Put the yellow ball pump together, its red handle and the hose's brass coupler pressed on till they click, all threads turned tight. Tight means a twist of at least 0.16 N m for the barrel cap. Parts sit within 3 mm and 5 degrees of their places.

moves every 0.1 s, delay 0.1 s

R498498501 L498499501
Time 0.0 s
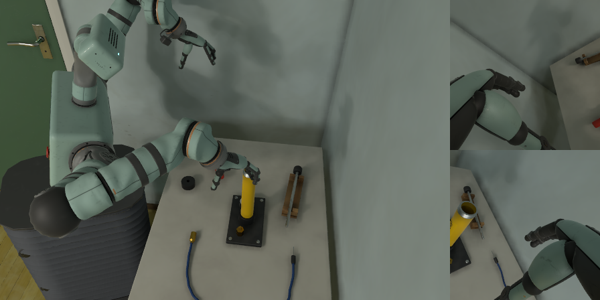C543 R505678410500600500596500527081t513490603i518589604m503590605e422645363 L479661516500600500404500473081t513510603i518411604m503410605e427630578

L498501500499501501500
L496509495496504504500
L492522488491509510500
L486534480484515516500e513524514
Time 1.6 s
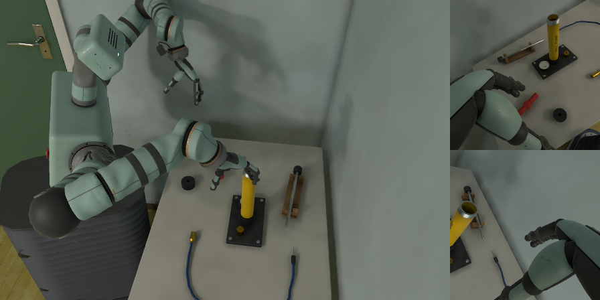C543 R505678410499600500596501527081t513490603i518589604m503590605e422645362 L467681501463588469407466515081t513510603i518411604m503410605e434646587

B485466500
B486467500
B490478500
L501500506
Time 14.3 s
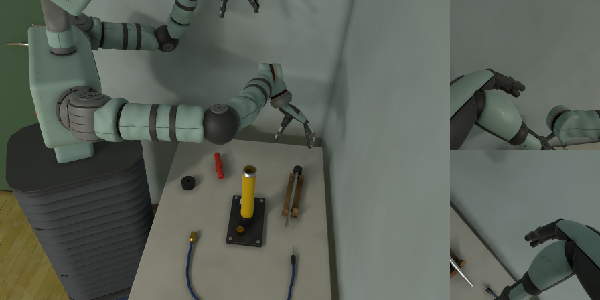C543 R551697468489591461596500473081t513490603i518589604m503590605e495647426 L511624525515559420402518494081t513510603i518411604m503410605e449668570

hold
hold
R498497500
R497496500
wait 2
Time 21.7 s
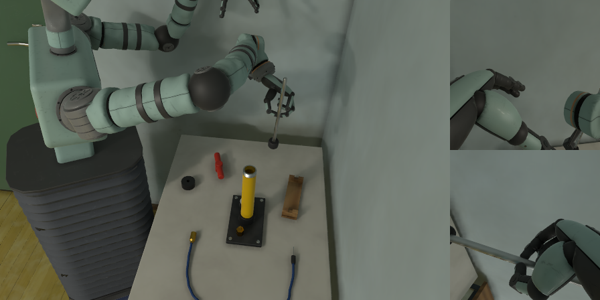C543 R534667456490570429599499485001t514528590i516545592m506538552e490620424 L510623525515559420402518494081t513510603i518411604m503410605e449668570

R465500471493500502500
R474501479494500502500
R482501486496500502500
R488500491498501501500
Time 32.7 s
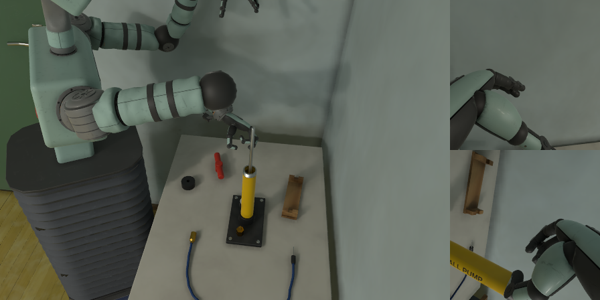C543 R512705465510559420598507518019t514518590i514561591m506537562e495634436 L510623525515559420402518494081t513510603i518411604m503410605e449668570

R465529509518467510500
R466529509517466511500e490531452
R466529510515466513500e488519457
R465529511513466515500e487512462
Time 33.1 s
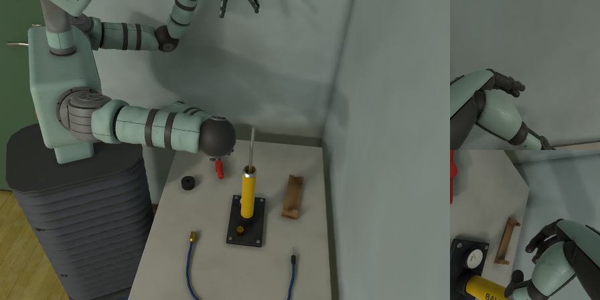C543 R498719471533581451576508565018t514518590i514561591m505536562e493649415 L511623525515559420402518494081t513510603i518411604m503410605e449668570

R466530511511466517500e488506469
R468530511509466519500e490502478
R469530511507466520500e495500489
R470528510506467519500e502496503
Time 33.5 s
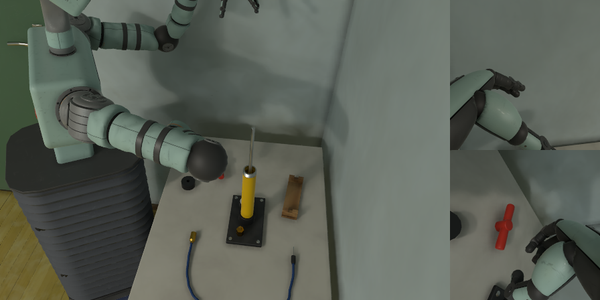C543 R484733477528594482532508594018t514518590i514561591m505537562e489653403 L510623524515559420402518494081t513510603i518411604m503410605e449668569

R474524509505472517500
R479519508504477514500
R485513506503483510500
R490508503501489507500
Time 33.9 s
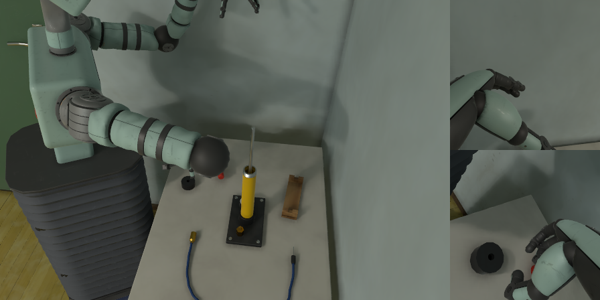C543 R473743481510599496492504600018t514518590i514561591m505537562e491652407 L511624524515559421402517494081t513510603i518411604m503410605e449668569

R493505502500494505500
R495503501500496503500
hold
hold
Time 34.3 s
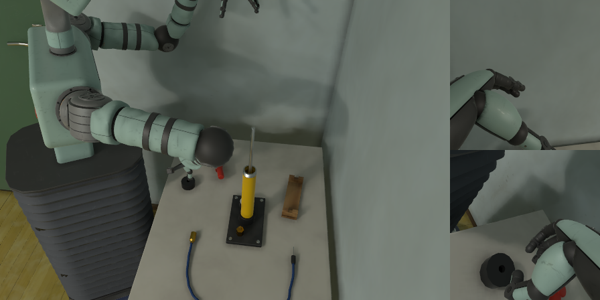C543 R469748483500600499475501597018t514518590i514561591m505537562e493651413 L511623525515559420402518494081t513510603i518411604m503410605e449668569

hold
Rt500499501i500501502
Rt501495507i500506509m500501510
Rt501485513i501517513m499512529
Rt500477512i502522510m499531539
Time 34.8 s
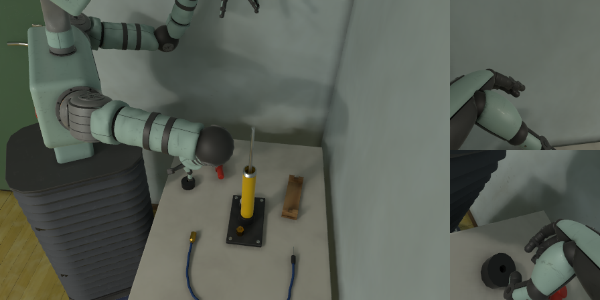C543 R469748483500600499475501597024t514515595i513566598m505536569e493651413 L511624525515559420402518494081t513510603i518411604m503410605e449668569

Rt499478506i504517504m499548530
Rt498487500m500536514
Rt499494498i502504499m500523501
Rt499497499m500511499
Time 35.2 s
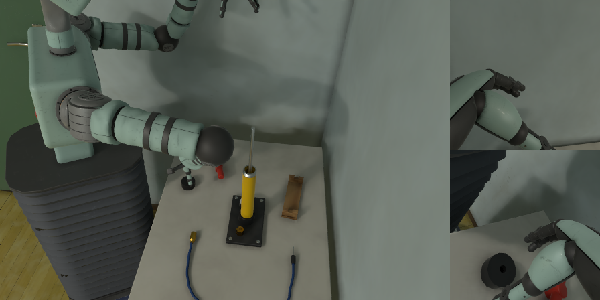C543 R469748483500600499475501597080t513492604i517587605m504581606e493651413 L511624525515559420402518494081t513510603i518411604m503410605e449668569

hold
Rt500499500
hold
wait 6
R498506501501500500500t500506501i500496501m500498500
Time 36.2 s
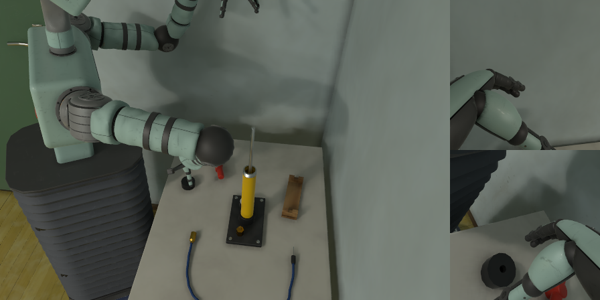C543 R469748483500600499475501597081t513489603i517589604m504589605e493651413 L511624525515559420402518494081t513510603i518411604m503410605e449668569

R498513501t500509501i500491501m500495500
R499515500t500508501m500495500
R499513500t500506500i500494500m500495500
R499512501t500506500i500495500m500495500
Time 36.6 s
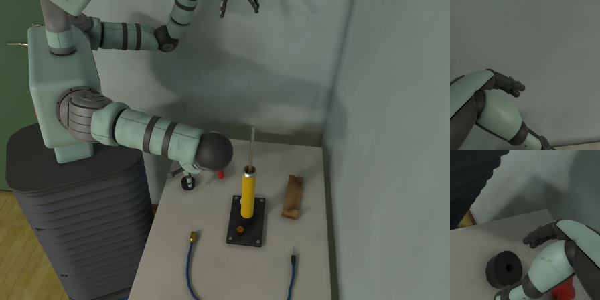C543 R468753483500600500475500597073t513497604i517581605m504585605e492656413 L511624525515559420402518494081t513510603i518411604m503410605e449668569

R499510501t500505500i500494500m500495500
R499507500t500506500i500494500m500495500
R499505500t500506500i500494500m500495500
Rt500505500i500495500m500495500
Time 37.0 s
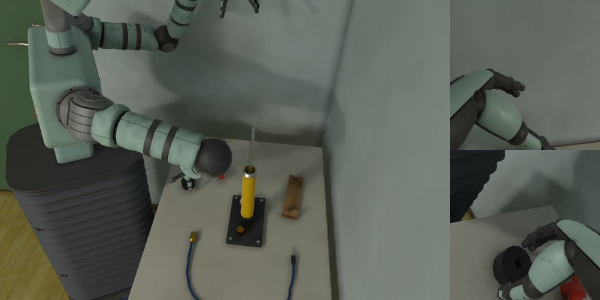C543 R469758483500600500475500597060t513504604i517574605m504579605e492661414 L511624525515559420402518494081t513510603i518411604m503410605e449668569

Rt500505500i500495500m500495500
Rt500505500i500495500m500495500
Rt500504500i500495500m500495500
Rt500499500i501500500m500495500
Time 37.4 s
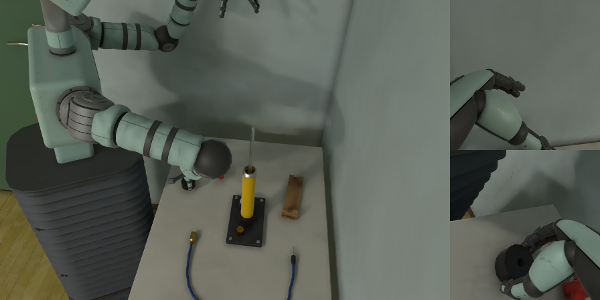C543 R469759483500600500475500597050t513509604i517568605m504574605e492662414 L511623525515559420402518494081t513510603i518411604m503410605e449668569

Rm500495500
Rm500495500
Rm500495500
Rm500495500
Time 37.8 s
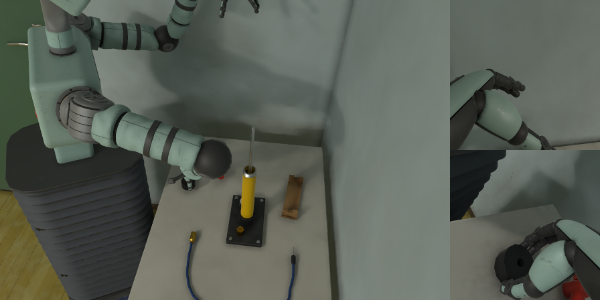C543 R469759483500600500475500597047t513509604i518568605m504568605e492662414 L511624525515559420402518494081t513510603i518411604m503410605e449668569

Rt500501500m499500500
Rt500509500i499495500m500499500
Rt501517498i499490499m500497499
Rt501520497i499488498m500494498
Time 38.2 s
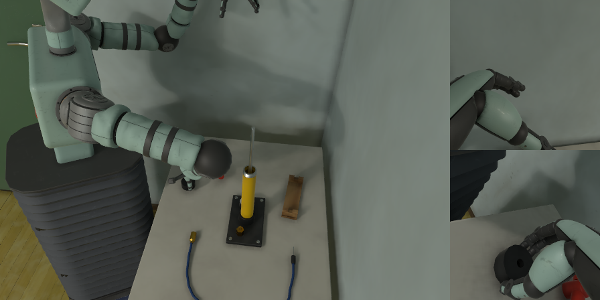C543 R469759483500600500475500597044t513509605i518567605m503565605e492662414 L511624525515559420402518494081t513510603i518411604m503410605e449668569

Ri500488498m500493498
Rt501519497i500486498m500491498
hold
hold
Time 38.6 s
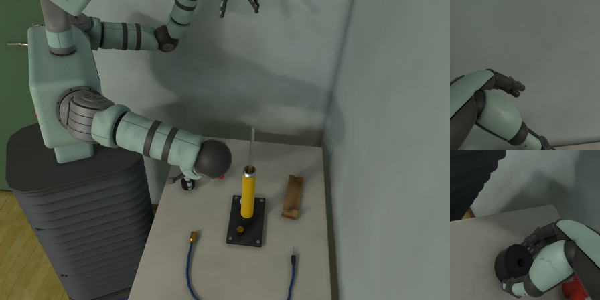C543 R469758483500600500475500597041t513511604i518566605m503564605e492662414 L511623525515559420402518494081t513510603i518411604m503410605e449668569

hold
R499500500
hold
hold
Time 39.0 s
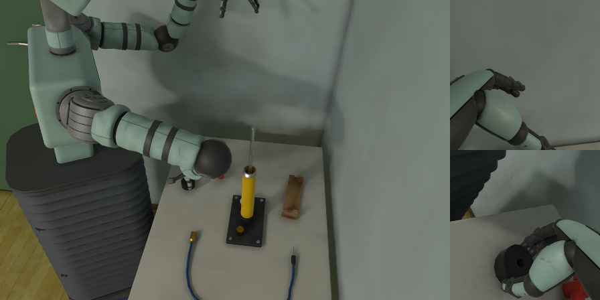C543 R469759483500600500475500597041t513511605i518565605m503564605e492662414 L511624525515559420402518494081t513510603i518411604m503410605e449668569

R499491500
R500481499
R501474499500498500500t501521496m501494499
R501469499500494500500
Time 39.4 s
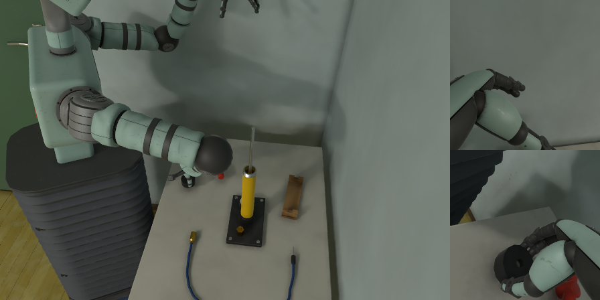C543 R469753483500600500475500597041t513511605i518565605m503563605e492658413 L511624525515559420402517494081t513510603i518411604m503410605e449668569

R502464498500487500500
R505461496500481500500
R509455494500474500500
R511448492500467500500e487428543
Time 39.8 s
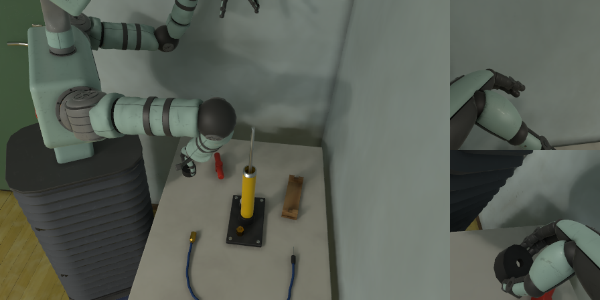C543 R471737482500600502453499588041t512511605i518565605m504564605e494637420 L511624524515559420402517494081t513510603i518411604m503410605e449668569

R512444491499464500500e482441525
R512444489498463500500e481455510
R512445488498463500500e483467499
R512445489498463500500e488481489
